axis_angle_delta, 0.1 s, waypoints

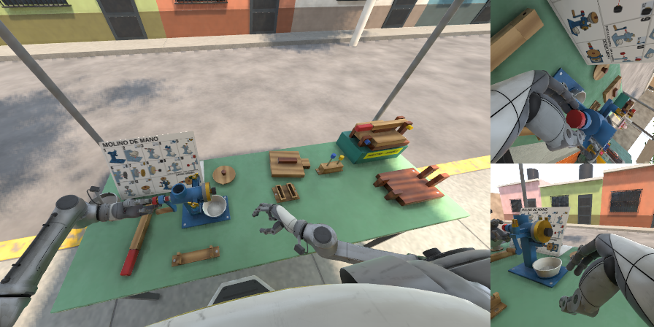R 363 -121 122, 17 67 -72, 93 13 34, 46, tips 13 19 134, 26 82 135, 7 82 136, -11 43 71. L 512 280 168, -9 -96 25, -32 27 91, 39, tips 14 -23 134, 26 -78 136, 6 -78 136, -11 -43 71. Base. Head -12 49. Camera 129 -15 760, 64 -13 -75, -20 -98 0

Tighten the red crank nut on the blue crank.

right position: 0.0 0.0 0.0; gripper: 4.6; thumb: 0.0 -0.1 0.0; index: 0.0 0.1 0.0; ring: 0.0 0.1 0.0
left position: 0.0 0.0 0.0; rotation: 0.01 1.00 0.00 53.6; gripper: 3.9; thumb: 0.0 0.0 0.0; middle: 0.0 -0.1 0.0; ring: 0.0 -0.1 -0.1
base: 0.0 0.1 0.0
head: 0.7 0.6
